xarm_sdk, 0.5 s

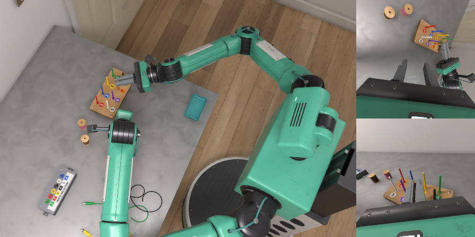R 709 -15 76, 76 60 -24, 62 -79 0, 4. L 591 149 164, 33 -38 -86, 26 -84 47, 39. Camera 264 551 1457, 12 -37 -92, -87 -49 8
right.set_servo_cartesian([708.7, -15.5, 76.2, -179.0, -76.0, 37.1])
right.set_gripper_position(30)
left.set_servo_cartesian([590.6, 148.8, 163.7, 151.4, -10.3, 22.7])
left.set_gripper_position(300)

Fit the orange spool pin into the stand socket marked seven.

right.set_servo_cartesian([708.5, -14.9, 64.3, -178.8, -75.8, 36.9])
right.set_gripper_position(0)
left.set_servo_cartesian([590.6, 148.9, 163.1, 151.4, -10.3, 22.7])
